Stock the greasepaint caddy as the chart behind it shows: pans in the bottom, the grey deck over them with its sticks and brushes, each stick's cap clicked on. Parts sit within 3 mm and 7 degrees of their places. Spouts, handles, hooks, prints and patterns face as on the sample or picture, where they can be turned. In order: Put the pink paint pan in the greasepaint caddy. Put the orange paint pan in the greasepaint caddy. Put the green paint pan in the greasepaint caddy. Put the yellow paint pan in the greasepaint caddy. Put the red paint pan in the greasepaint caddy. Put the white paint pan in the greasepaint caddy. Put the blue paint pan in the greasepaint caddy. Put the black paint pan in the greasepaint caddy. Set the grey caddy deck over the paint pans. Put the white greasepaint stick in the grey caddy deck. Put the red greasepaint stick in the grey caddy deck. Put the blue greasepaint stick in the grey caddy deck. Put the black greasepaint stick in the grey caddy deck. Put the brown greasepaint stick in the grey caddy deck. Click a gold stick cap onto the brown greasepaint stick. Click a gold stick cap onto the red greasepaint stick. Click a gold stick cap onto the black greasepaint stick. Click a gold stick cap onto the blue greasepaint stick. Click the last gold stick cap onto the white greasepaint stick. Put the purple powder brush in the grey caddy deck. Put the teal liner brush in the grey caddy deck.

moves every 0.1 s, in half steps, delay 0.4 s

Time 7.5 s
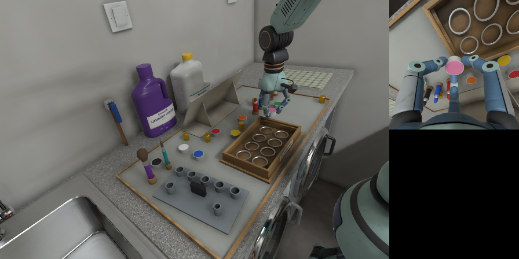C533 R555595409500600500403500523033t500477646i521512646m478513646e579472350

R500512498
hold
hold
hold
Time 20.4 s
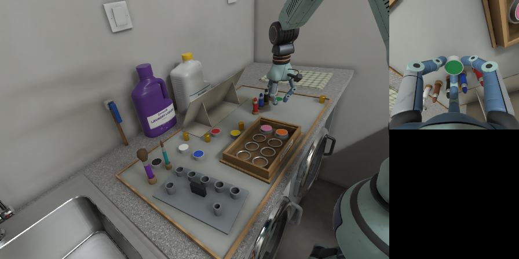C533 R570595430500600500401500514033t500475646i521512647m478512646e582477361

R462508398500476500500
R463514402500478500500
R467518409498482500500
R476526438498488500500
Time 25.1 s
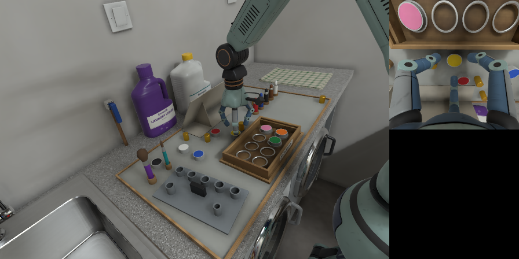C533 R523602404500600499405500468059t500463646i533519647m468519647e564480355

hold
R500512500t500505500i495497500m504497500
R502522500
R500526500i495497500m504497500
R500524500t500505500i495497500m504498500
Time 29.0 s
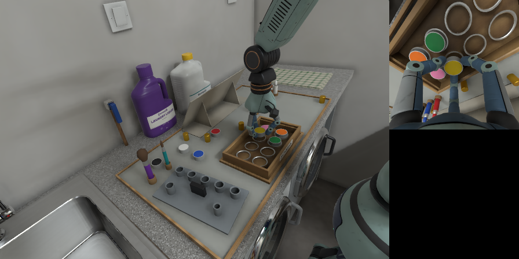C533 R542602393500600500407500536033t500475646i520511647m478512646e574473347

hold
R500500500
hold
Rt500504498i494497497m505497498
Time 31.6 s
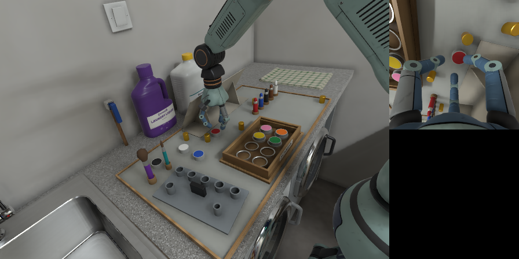C533 R505602410501600500452501588042t500471646i525514647m475515647e554488360

hold
R500510500t500498501i502501500m498501500
R500520500
R500524500t500498500
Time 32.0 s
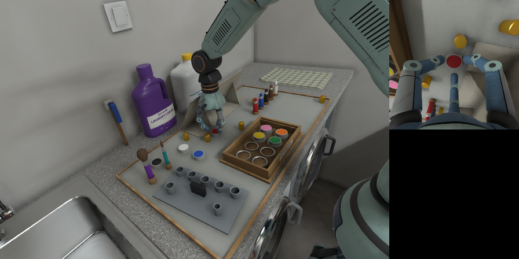C533 R505603410500600500453500588042t500471646i525514647m475515647e554488360

R500522500
R500514500
hold
R500500500
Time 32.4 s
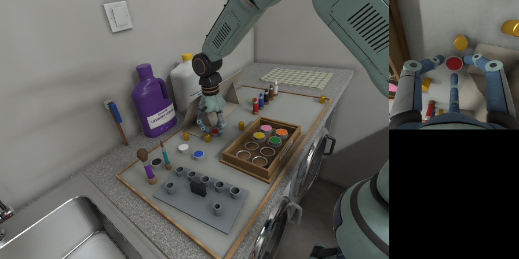C533 R505607410500600500453500588046t500469647i527515647m473516647e553490361

hold
Rt500505500i495498500m505497500
R500502500
Rt500505500i495498500m505497500
Rt500505500i496497500m505497500
Rt500505500i496497500m505497500
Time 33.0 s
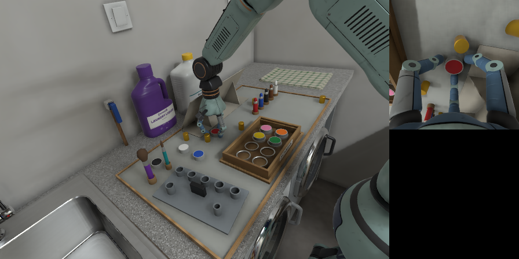C533 R505608410500600500453500588045t500470646i526515647m474515647e552491362

Rt500501500i498499499m502498499
R500498500t500504498i494496497m506496497
R502488500500498500500t500507496i490494495m511493494
R503472497500496500500t500509496i489494495m512493494
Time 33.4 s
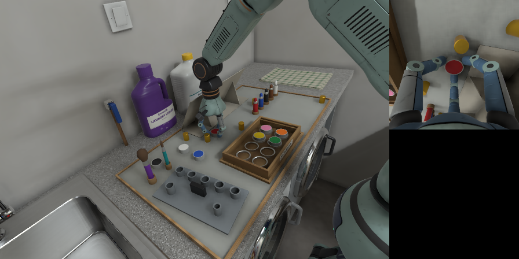C533 R505608410500600500453500588035t500475647i522513647m478513648e552491362

R517454485500490500500
R532444469500482500500
R551450450500474500500m510494496
R566462434498468500500
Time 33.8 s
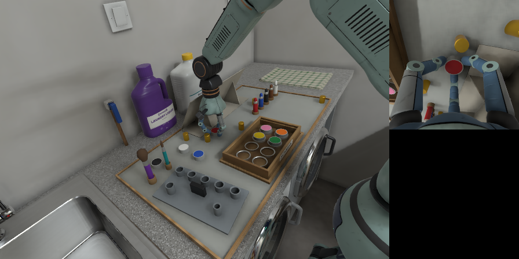C533 R505604410500600500451500587033t500475646i521512646m480512646e553489361

R574478426498464500500
R575494428500464498500
R570508433500470498500
R561520439498476499500
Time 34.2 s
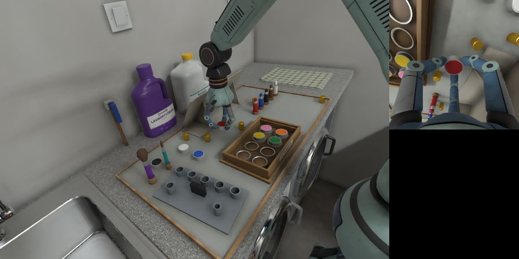C533 R515595400499600500437499577033t500475646i521512646m480512646e563478351

R539530459498484499500
R519536479500490498500
R507526494
hold
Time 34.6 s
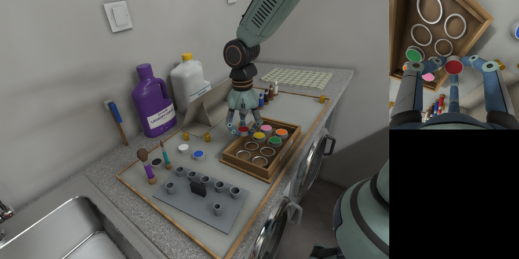C533 R531597384500600500420500560033t500475646i521512646m479512646e573471342

R502502500
hold
hold
R498500500
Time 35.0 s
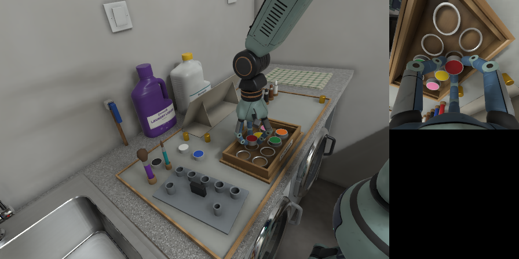C533 R533601383500600500418500557033t500475646i521512646m479512646e572472343

hold
hold
R498506500
R498514500
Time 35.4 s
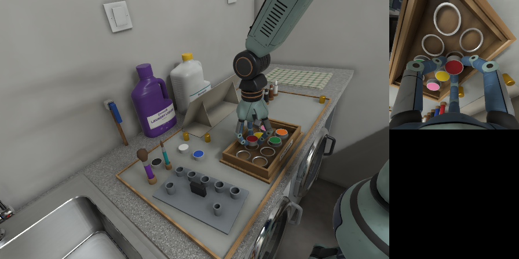C533 R533601383500600500418500558033t500475646i521512646m479512646e571472343

R498518500m510493495
R498516500
R500510498
hold
R500500500
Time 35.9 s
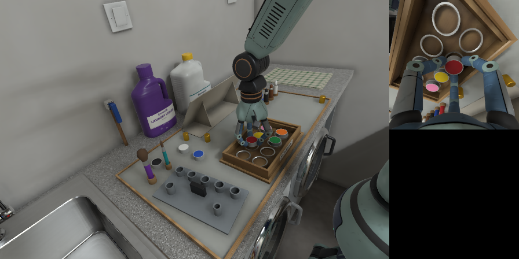C533 R532603383501600500418500558033t500475646i521512646m479512646e570473344

hold
Rt500506498i492496497m508495497
Rt500502499i497498499m503498499
R500502500t500499500i501501500m499501500
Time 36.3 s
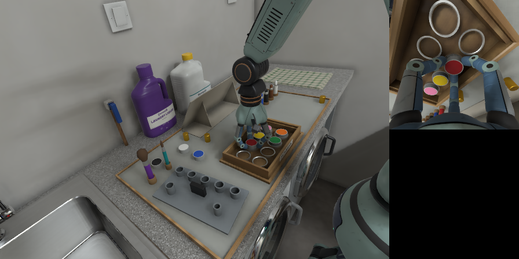C533 R532605383501600500418500558033t500475646i521512646m479512646e569473345

Rt500497500i503502500m497502500
R500496500t500495500i504503500m496503500
R500484500t500488500i510506500m489506500
R496474501500498500500t500491500i509505500m491505500
R484462502500496500500
R467456506500494500500
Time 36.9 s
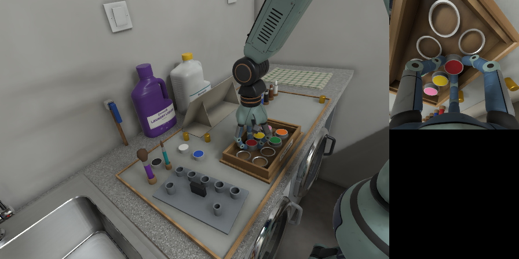C533 R532605383501600500418500558038t500472646i523514646m477513647e569473345

R440468509500492500500
R417484513500488500500
R403494516500484500500
R401500514498484500500
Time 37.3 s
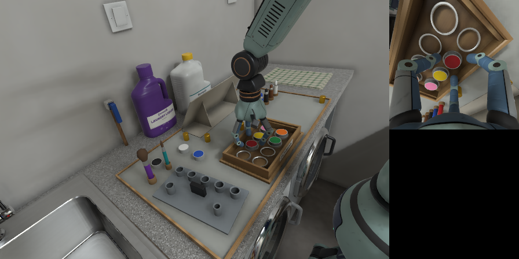C533 R530599383500600500417500556058t500462646i532519646m468518647e572471342

R401504514499484502500
R399504515500482502500
R399506515500482502500
R399510515500484502500
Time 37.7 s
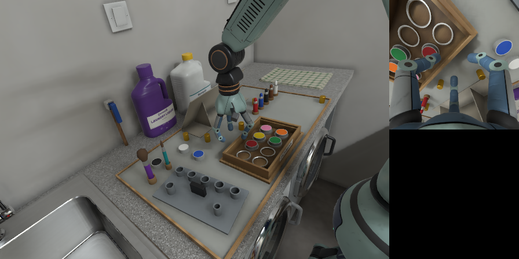C533 R512595386501600500412501548059t500462646i533519646m468519647e562477346

R406514513500488502500
R418518512500490502500
R442524508500492502500
R468528504
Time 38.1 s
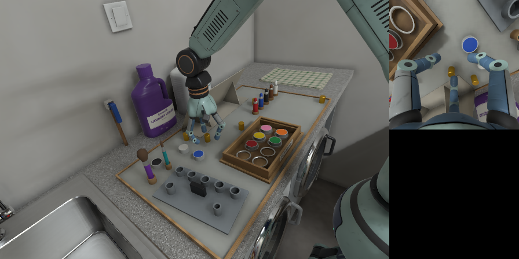C533 R487597389501600500406501535059t500462646i533519646m468519647e548486350

R486520501500498502500
R496508501
hold
hold
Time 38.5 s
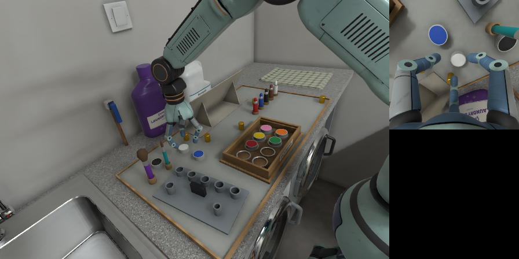C533 R475601391501600500404501530059t500462646i533519646m468519647e539495353

hold
hold
hold
hold
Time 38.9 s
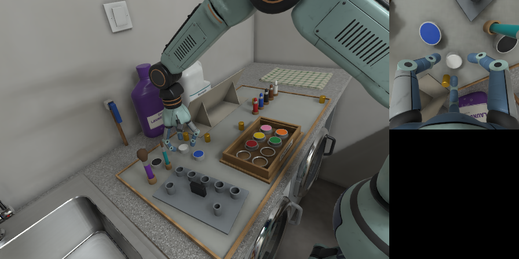C533 R474602391500600500404500529059t500462646i533519646m468519647e539496353

R500510502t500504500i496498500m504498500
R500522502
R500526500t500504500i496498500m504497500
R500522500t500504500i496498500m504497500
R500514500t500504500i496498500m504498500
Rt500504500i497498500m505498500
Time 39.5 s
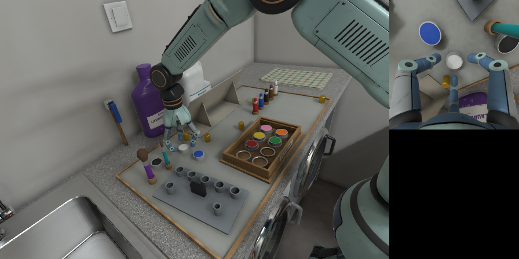C533 R474605391500600500404500529054t500465646i530518646m470517647e538497354

Rt500504500i497497500m505498500
Rt500504500i497498500m504497500
Rt500504500i496498500m504497500
Rt500504500i496498500m504497500
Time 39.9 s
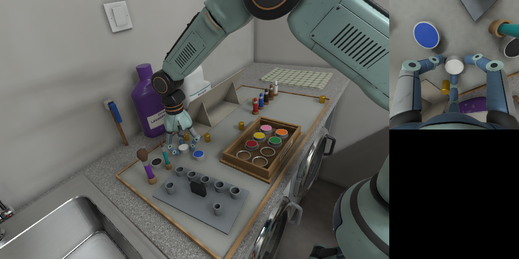C533 R474608391500600500404500529044t500470646i526515646m475515647e537498354

Rt500499500i496498500m501500500
Rt500502499i497498499m504498498
R500498500t500506498i494496497m508495496
R502486500500502500500i493496497m509495496
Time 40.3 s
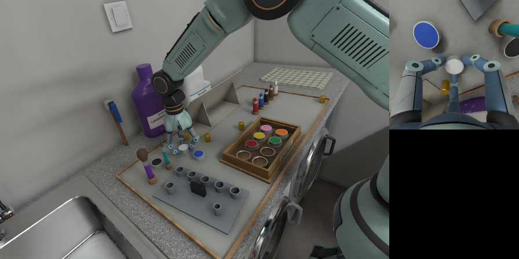C533 R474608391500600500404500529035t500474647i523513647m478512647e537498354

R506470499500504500500m508496497
R526454489500512500500
R549446482500520500500
R574454473500526500500
R591466467500532498500t500506498i492496497m508495497
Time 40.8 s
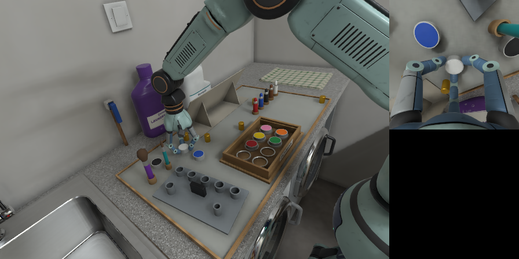C533 R474606391500600500405500530034t500475646i522512646m479512646e538497354

R598478463500536498500t500507497m509494496
R598488463500538498500t500508497i490495496m510494496
R596496464500536498500
R596502464500536498500m510493495
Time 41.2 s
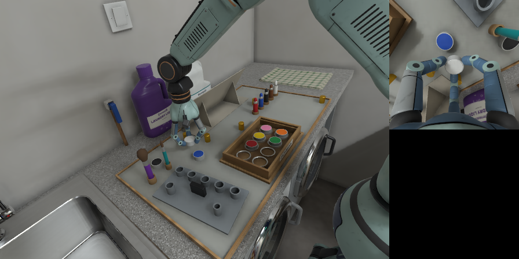C533 R486596387499600500411499545034t500475646i522512646m479512646e550484348

R594512464500532498500
R585520469500526498500i490494496
R559528479500516498500
R530532488500510500500
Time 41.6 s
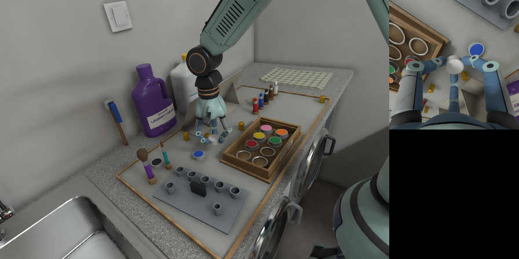C533 R507594379500600500426500567033t500475646i522513646m479512646e564474341

R511524495
R502512500
R500504500500500498500
hold
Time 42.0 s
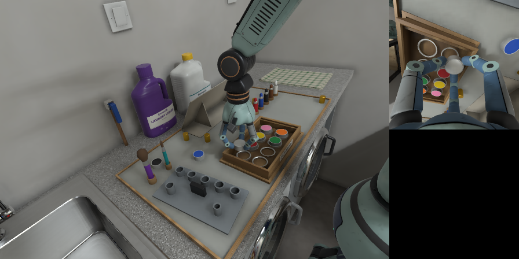C533 R523599373500600500439500579033t500475646i522513646m479511646e570471339

hold
R500506498
R501516498
R501520498m510495496
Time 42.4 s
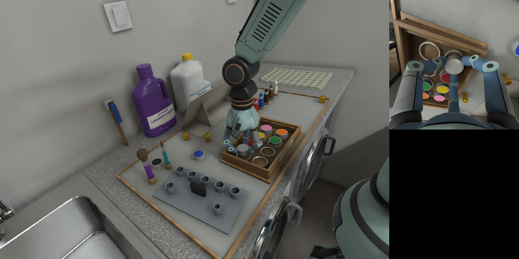C533 R524601373500600500440500580033t500475646i522513646m479511646e569472340

R500518500
R500512500
hold
hold
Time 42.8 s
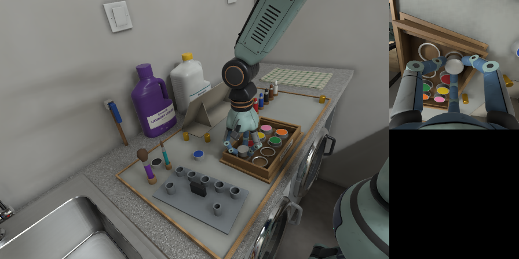C533 R524604372500600500440500580033t500475646i522513646m479511646e567473341

Rt500504499i495497498m505497498
Rt500499500i500499500m500499500
Rt500498500i502501500m498501500
R498500500t500498500i503502500m498502500
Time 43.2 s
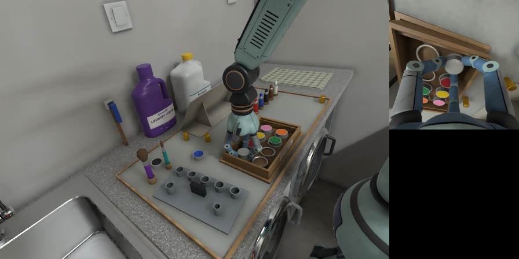C533 R524605372500600500440500580033t500475646i521512646m479512646e566473341

R498488500
R494474501500498500500
R478462503500490500500
R459458508500484500500m498501500
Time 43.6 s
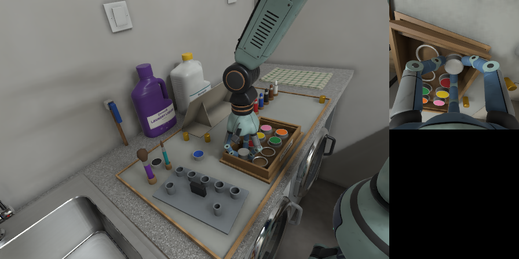C533 R524605372500600500440500580035t500473646i522513646m478512646e566473341

R432466515500474500500t500499500i501500501
R414482517500468500500
R406494519500466500500
R408500519500466500500
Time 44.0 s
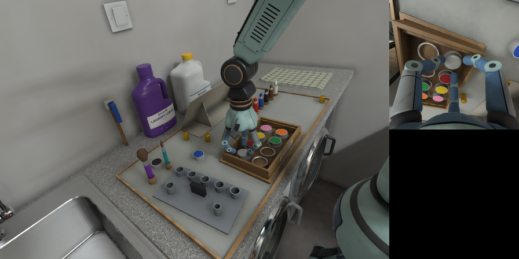C533 R519598373500600500435500576040t500472646i524514646m476514646e568472339

R414510517498468500500
R419522516499472502500
R443530512500480502500
R470532505500488502500
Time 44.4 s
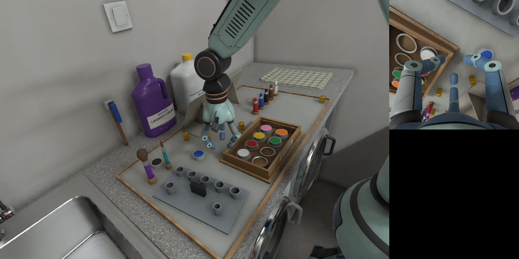C533 R502595377501600500420500560042t500471646i525515647m475514646e558478343

R490522502
R498510500
hold
hold
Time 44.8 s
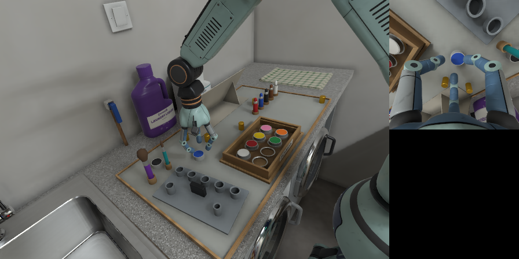C533 R487601380500600500410501544042t500471646i525515647m475514646e548485347

hold
hold
hold
hold
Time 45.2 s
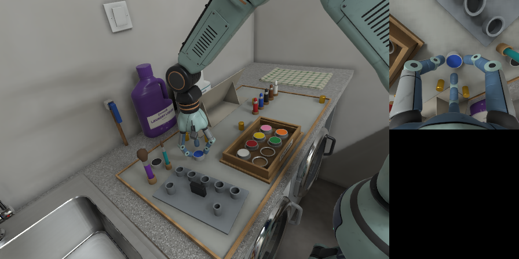C533 R487602380500600500410500544042t500471646i525515647m475514646e547486347

R500510500t500497500i502501500m498502500
R500520500
R500524500m498501500
R500522500
R500514500
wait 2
